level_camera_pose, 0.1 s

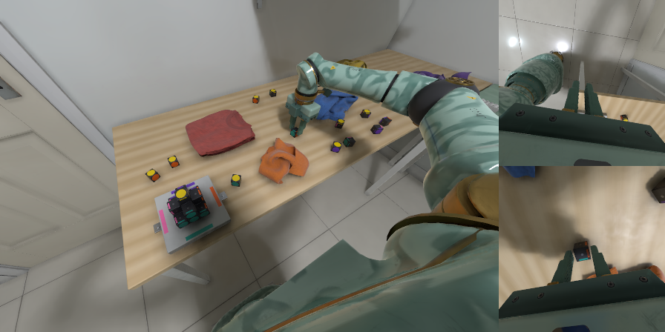R 181 419 509, 1 100 1, 55 0 -83, 34. L -387 268 -26, 0 100 -1, -43 1 90, 12. Base. Head -30 52. Camera 450, 0 79 61, 100 0 0
R545605377501600501555500417034 L403567243500600499457501590012 B500500500 E500500

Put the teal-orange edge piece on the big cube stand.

R545605377501600501555500417000
